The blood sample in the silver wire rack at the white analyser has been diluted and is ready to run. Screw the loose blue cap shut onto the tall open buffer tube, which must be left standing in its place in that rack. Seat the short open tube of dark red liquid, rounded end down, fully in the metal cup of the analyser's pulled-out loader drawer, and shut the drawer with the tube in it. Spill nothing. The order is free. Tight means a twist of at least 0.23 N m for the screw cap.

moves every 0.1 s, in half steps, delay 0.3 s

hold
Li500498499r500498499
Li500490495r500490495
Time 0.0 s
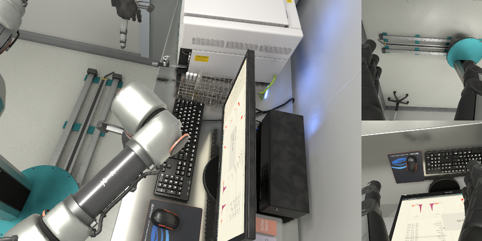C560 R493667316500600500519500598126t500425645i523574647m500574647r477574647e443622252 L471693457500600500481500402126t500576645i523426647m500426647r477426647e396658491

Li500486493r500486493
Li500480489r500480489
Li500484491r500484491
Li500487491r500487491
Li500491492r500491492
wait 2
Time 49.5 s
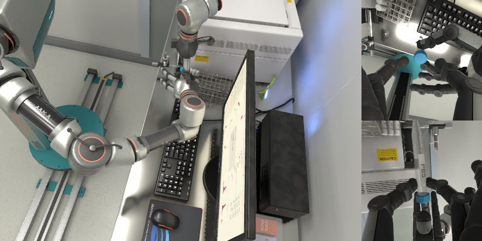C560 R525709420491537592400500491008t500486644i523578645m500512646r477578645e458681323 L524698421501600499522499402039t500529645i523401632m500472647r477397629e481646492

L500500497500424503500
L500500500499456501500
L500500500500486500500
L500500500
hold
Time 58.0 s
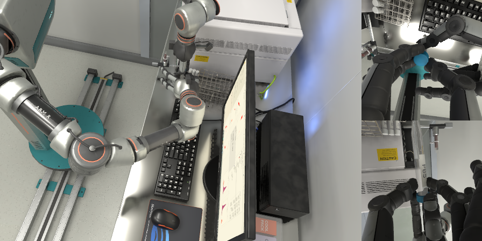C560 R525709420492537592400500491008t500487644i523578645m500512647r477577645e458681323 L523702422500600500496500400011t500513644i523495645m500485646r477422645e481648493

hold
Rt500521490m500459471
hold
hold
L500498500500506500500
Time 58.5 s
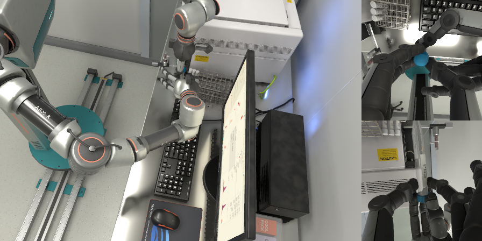C560 R525709420492537593400500491008t500487643i523578645m500513647r477577645e458681323 L522702422500600501483501401011t500513644i523495645m500485646r477422645e481648493

L501498501500512500500
L501498501500516500500
L500498500500514500500
L500498500500508500500
hold
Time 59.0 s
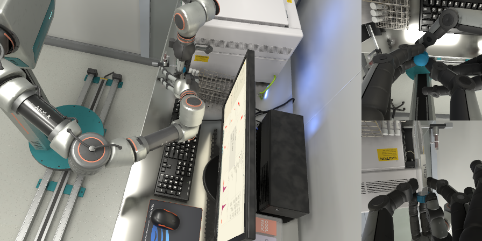C560 R525709420492537593400500491008t500487643i523578645m500513647r477577645e458681323 L523702422500600501479501402011t500513644i523495645m500485646r477422645e481648493

Lt500471483i500520489m500529484
hold
hold
hold
hold
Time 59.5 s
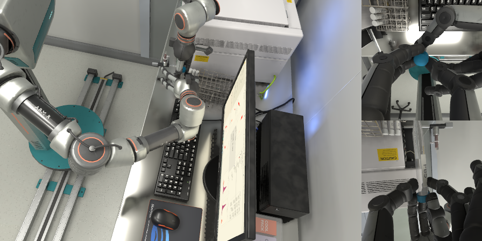C560 R525709420492537593400500492008t500487643i523578645m500513647r477577645e458681323 L523702422500600501474501404011t500514644i523495645m500485646r477422645e481648493

Rt500520491m500458470
hold
hold
L500498500499508499500
L500498500499514499500
hold
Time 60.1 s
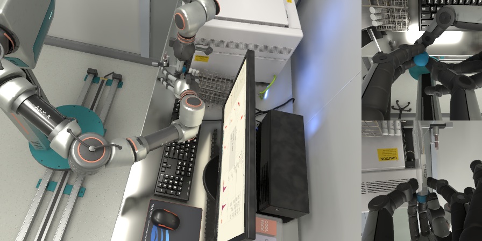C560 R525709420492537593400500492008t500487643i523578645m500513647r477577645e458681323 L523702422500600501474501403011t500514644i523495645m500485646r477422645e481648493

L500498500500500500500
L500498500500482500500
L500498497499464501500
L500498497499460501500
Rt500520491m500458469 L500498497500464500500
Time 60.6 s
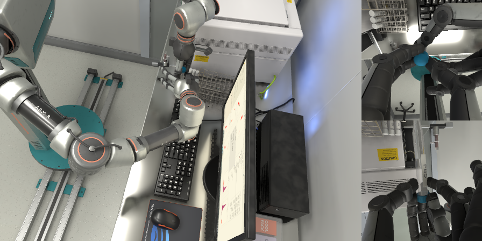C560 R525709420492537593400500492008t500487643i523578645m500513647r477577645e458681323 L523702422501600500470500405011t500514644i523495646m500485646r477422645e481648494

L500498497500470500500
L500498497500478500500
L499498499500488500500
hold
L500498500
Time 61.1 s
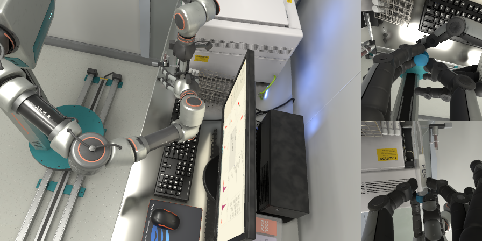C560 R525709420492537592400500491008t500486644i523578645m500511646r477577645e458681323 L523702421500600500504500400011t500513644i523495645m500485646r477422645e481648493

Lm500530483
Rt500522489m500460471 Lt500478489i500515493m500523489
Lt500492497i500505498m500508497
Lt500501500i500499500m500499500
Lt500501500m500499500
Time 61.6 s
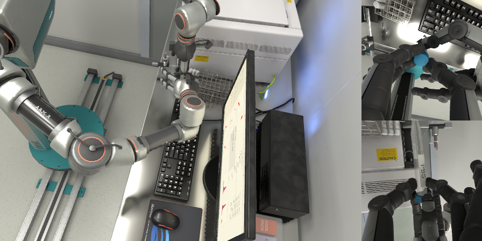C560 R525709420491537592400500491008t500486645i523578645m500511646r477577645e458681323 L523702421500600500509500400011t500513644i523495645m500485646r477422645e481648493

Lt500501499i500499499m500499500
Lt500501499i500499499m500498500
Lt500505499i500494499m500495499r500495498
Lt500510500i500484500m500491500r500486492
Lt500510500i500482500m500493500r500484491
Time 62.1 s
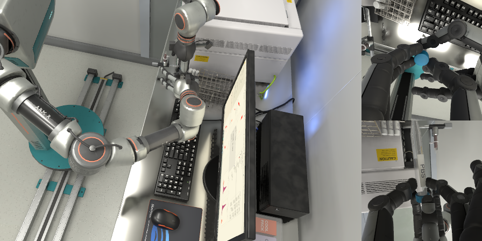C560 R525709420491537592400500491008t500486645i523578645m500511646r477577645e458681323 L523702421500600500509500400016t500517645i523492646m500483647r477422645e481648493

Lt500505501m500497501r500487492
L500498500t500501501i500496501m500501500r500487491
L500486500i500501501r500491493
L500474500r500493494
L493466502i500502500
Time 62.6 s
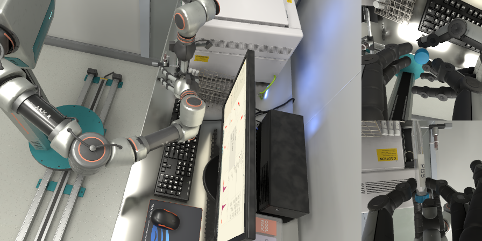C560 R525709420491537592400500491008t500485645i523578645m500511646r477577645e458681323 L523701421500600500509500400033t500526644i523476646m500476647r477407637e481648493

L485462502
L473462506r500497497
L464462508
L464466508
L471474506
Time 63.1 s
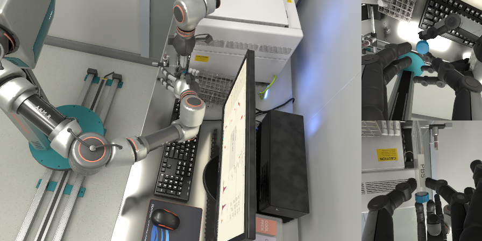C560 R525709420491537592400500491008t500485645i523578645m500511646r477577645e458681323 L521694421500600500509500400030t500525645i523477647m500477647r477400632e481644494

L483486504
hold
hold
Rt500524488m500461472
hold
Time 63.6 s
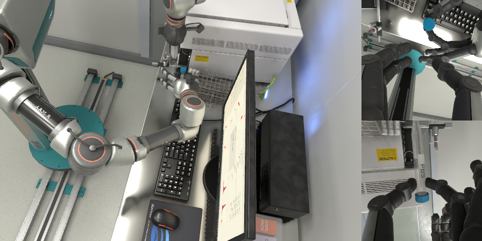C560 R525709420491537592400500491008t500485645i523578645m500511646r477577645e458681323 L513686423501600500509500400030t500525645i523477647m500477647r477400631e481640499

hold
L500502500
hold
hold
hold
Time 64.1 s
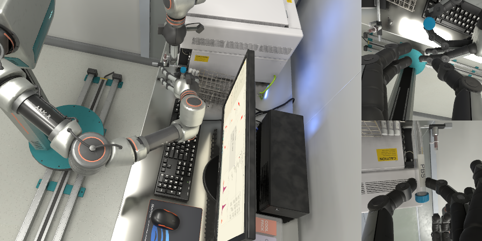C560 R525709420491537592400500491008t500485645i523578645m500511646r477577645e458681323 L513686423500600500509500400030t500525645i523477647m500477647r477400631e481640499

R508500510500504500500 L480494504t500494500i500505500m500505500r500498498
R517500520500508500500 L458488508
R526500531499512501500 L441486517i500505500m500505500
R536500541499516501500 L433490526t500494500i500505500m500505500r500497497
R541500547499520499500 L433500539i500505500m500505500
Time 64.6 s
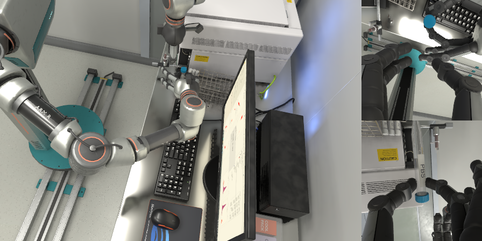C560 R526709420493537593400500492008t500485645i523578645m500511646r477577645e458681324 L511686423500600500509500400029t500524645i523477647m500478647r477400631e481640500

R542500549499520499500 L432512549t500492497i500506498m500506498r500498498e500520557
R545500549499520501500 L434518556t500498500i500502500m500502500r500497497e498520560
R545500549499520501500 L435520557i500501500r500497498e495518560
R541500547500520500500 L435520557e492516560
R538500542500518500500 L438520554r500496496
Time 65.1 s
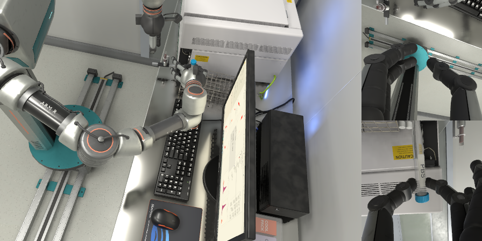C560 R536709432506538592400500507008t500485645i523578645m500511646r477577645e463682331 L493685432501600500509499400013t500516645i523485646m500485646r477401632e481641513

R529500531500514500500 L446518548
R519500520499510499500m500462473 L457514539
R509500511 L476508521
R503500503500502500500
hold
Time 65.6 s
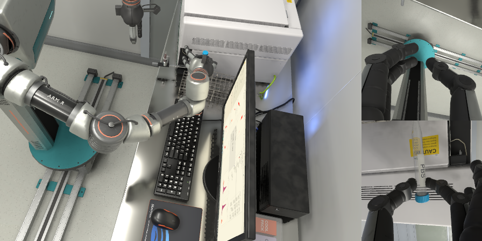C560 R547709443521539590403499523008t500485645i523578645m500511646r477577645e468682341 L476691447501600499509499400012t500516645i523486646m500486647r477398630e479645529

hold
R500506500 L502522507501502490500t500497500i500502500m500503500
R500514500 L502546515502502480500t500494500i500504500m500505500
R500518500 L503560521501502474500i500504500m500505500
R500518500 L504568522501504472500t500494500i500504500m500505500
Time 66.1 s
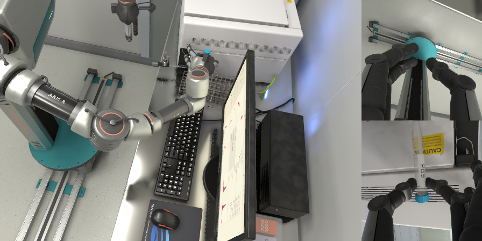C560 R548709445523539589403499526008t500485645i523578645m500511646r477577645e468681342 L473692449500600500509500400012t500516645i523486646m500486647r477397629e478646532

R500518500 L504572522501506469500t500494500i500504500m500505500
R499520501 L504572525501504466500i500504500m500505500
R499520501 L504572525501504466500i500505500m500504500
R500522500 L503574524501506469500t500496498i500502499m500504498r500501501
R500526500 L503574524501504469500t500495498i500502499m500505498r500504503
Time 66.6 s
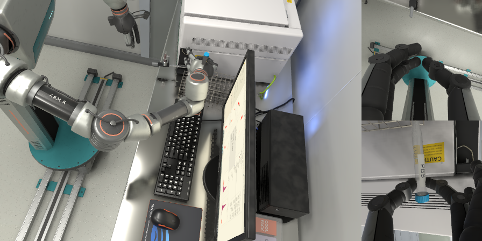C560 R548714445523539589403499526008t500485645i523578645m500511646r477577645e468684343 L474709455525597501505499400000t500509645i523491646m500492647r477397629e477651536

R500532500 L504572522501504469500r500505504
R500536500 L504564520501504472500i500501500r500505504
R501538499 L502554518501504474500r500504503
R499540499 L502544515502502480500r500504503
R499538499 L503532511502502486500r500503503
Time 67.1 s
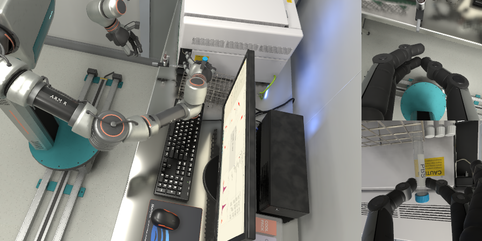C560 R548721445523539589403499525008t500485645i523578645m500511646r477577645e466688345 L476729462553585500500499400000t500507645i523495646m500493647r477400631e476661537

R500534500 L500516506r500503502
R500526500 L499506501500500497500m500504498r500503503
R500512500 Lr500504503
R500504500 Lt500497498
hold
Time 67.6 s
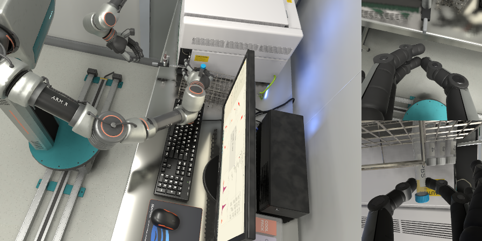C560 R548731445523539589403499525008t500485645i523578645m500511646r477577645e465695349 L477739465566575499498501400000t500507645i523495646m500493647r477405635e476668536

hold
Rt500519491m500470482 L520514499500502500500
Rt500507498m500489496 L539528495500504500500e498496509
Rt500499500m500501500 L544526496e499492507
Rt500499500 L544514496
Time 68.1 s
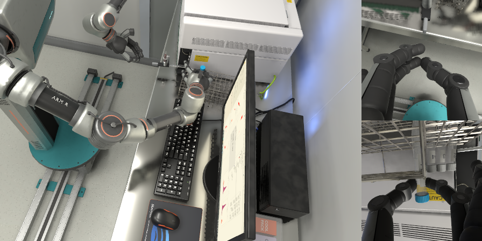C560 R548733445523539589403499525008t500485645i523578645m500511646r477577645e464696349 L477740465567574499498500400000t500507645i523495646m500492647r477408638e476669536

Rt500498499m500501499 L535506497
R499498499t500498499m500501499 L525504499
R496496486t500494500i500505498m500506500r500505498 L521502500
R493496472t500489500i500514492m500512500r500514492 L521500500m500503499
R490494464t500492500i500517490m500510500r500517490 L525500499
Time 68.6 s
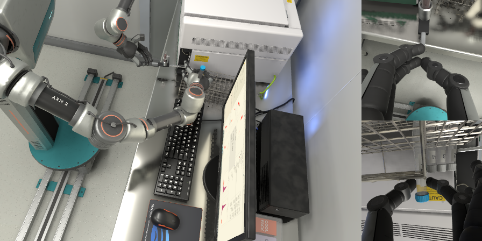C560 R548733445523539589403499526013t500483645i523578645m500513646r477577645e464695350 L488745464567574498496500400000t500507645i523496646m500493647r477408638e475667537

R489492458t500496500i500517489m500506500r500517489 L531500498t500498499
R485484457t500499500i500513491r500512491 L534502498
R481474456i500508493r500509493e486478447 L535502500
R476468452 L535502500
R473466449i500503497 L537502498t500493496i500502499m500507497
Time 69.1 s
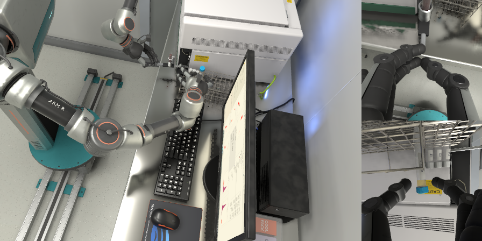C560 R546731437524539589403499526032t500474645i523593637m500524646r477593637e462695342 L495745464567574498496500400000t500507645i523496645m500492647r477408638e475666539

R473466449 L535500497t500484491i500509496m500515493r500501501
R476466452i500504496 L534500498t500475484i500516491m500522488r500504502
R479472460i500504496 L530500500t500480489i500511495m500519491r500506504
R484478470 L521500500t500487494i500501500m500515494r500507504
R492488485 L516500501t500486493m500517493r500507504
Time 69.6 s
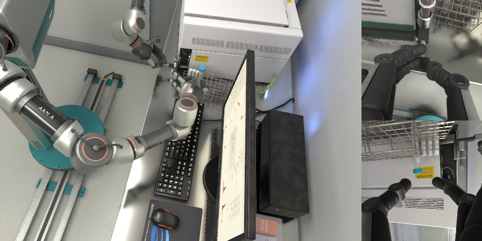C560 R539723424524539589403499526032t500474645i523599633m500524646r477602630e456688326 L504745464567574498496500400000t500506644i523499644m500493647r477409638e475664539

R498496496i500504496 L513500501t500483491i500498501m500520491
L513500501t500488494i500497501m500516493r500505502e503492497
L510502501t500485491i500501499m500519491r500504502
L506502500t500482489i500503498m500522490
Ri500504496 Li500503498m500521490r500503501
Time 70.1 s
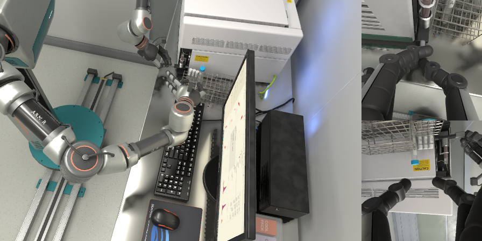C560 R535718417523539589403499526032t500474645i523599633m500524646r477602630e452685319 L510745463567574498496500400000t500503643i523506641m500491648r477417643e475664539

Lt500488494i500498501m500516493r500503501
L500500503t500487493i500497502m500518492
Lt500482490i500501500m500522490
Ri500504496 L501500501t500485491i500501500m500519491
L504500501t500482489i500503498m500522489
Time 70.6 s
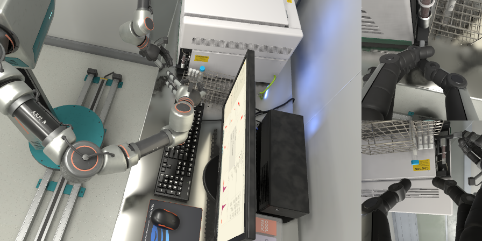C560 R535718417523539589403499526032t500474645i523598633m500524646r477602630e453685319 L512745463567574498496500400000t500502643i523508639m500491648r477423645e475663539

L507500501t500479486i500504497m500524487r500499500
L507500501t500476484i500506496m500527486
Ri500504496 L506500503500500500500t500474482i500507496m500529484
L506500503t500473481i500506497m500530483
Lt500474481
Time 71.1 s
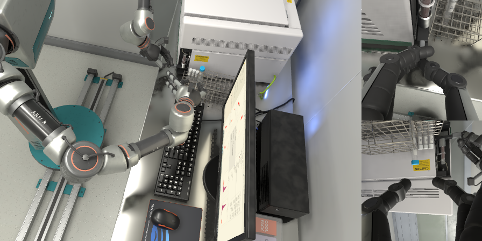C560 R535718417523539589403499526032t500474645i523598633m500524646r477602630e452685319 L512745463567574497496500400000t500502643i523508639m500491648r477423645e475663539

Li500501499
Ri500504496
hold
L503500505
L485500505t500485489i500491505m500521489r500494497
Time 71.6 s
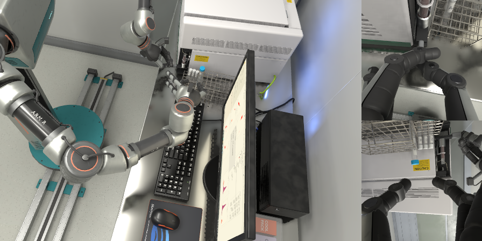C560 R535718417523539589403499526032t500474645i523598634m500524646r477602630e452685319 L512745463566575497496500400000t500501643i523516635m500491648r477422645e475663539

L465496506t500506499i500475510m500502496r500483490
Ri500504497 L449486506t500522502i500470510m500488498r500482489
R499500501 L442476502t500524503i500469508m500487499
L441468500r500488491
Ri500504496 L442466502e504480496
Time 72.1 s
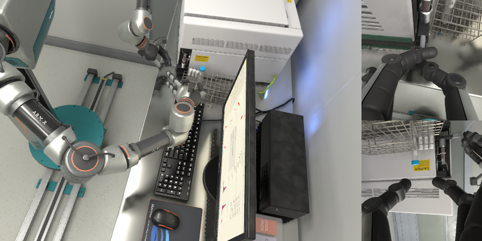C560 R536718417523539589403499526032t500474645i523597634m500524646r477602630e453685319 L509745463567574497496500400000t500501642i523508639m500490648r477417643e475663540

L452470503r500494495e503486494
Ri500504497 L465478500e503494497
L480490501
hold
Ri500501499 L500500500
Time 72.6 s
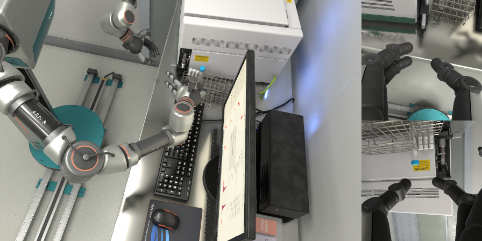C560 R535718417523539589403499526032t500474645i523599632m500524646r477602630e453685319 L493736464567574497496500400029t500524645i523478647m500477646r477398630e475660540

hold
hold
hold
hold
hold
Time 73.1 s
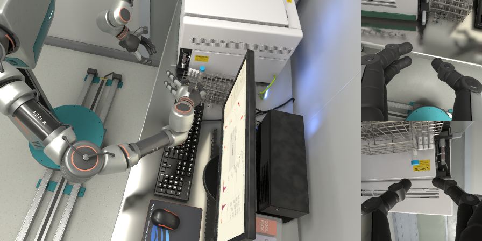C560 R535718417523539589403499526032t500474645i523603629m500524646r477602630e453686319 L491735464567574497496500400030t500525645i523477647m500477647r477397629e475660540

hold
hold
hold
hold
hold
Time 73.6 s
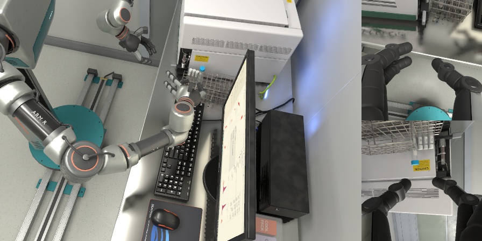C560 R535718417523539589403499526032t500474645i523602629m500524646r477602630e453686319 L491735464567574497496500400030t500525645i523477647m500477647r477397629e475660540

hold
hold
hold
hold
hold
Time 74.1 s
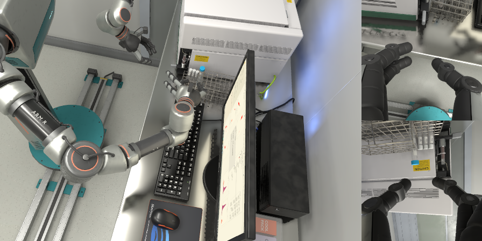C560 R535718417523539589403499526032t500474645i523602629m500524646r477602630e453686319 L491735464567574497496500400030t500525645i523477647m500477647r477397629e475660540

hold
hold
hold
hold
hold
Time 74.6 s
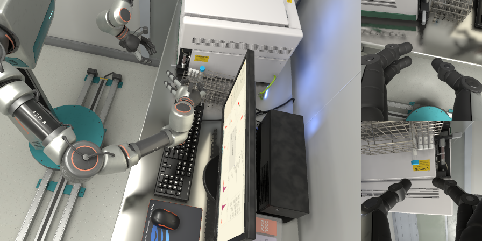C560 R535718417523539589403499526032t500474645i523602629m500524646r477602630e453686319 L491735464567574497496500400030t500525645i523477647m500477647r477397629e475660540

done
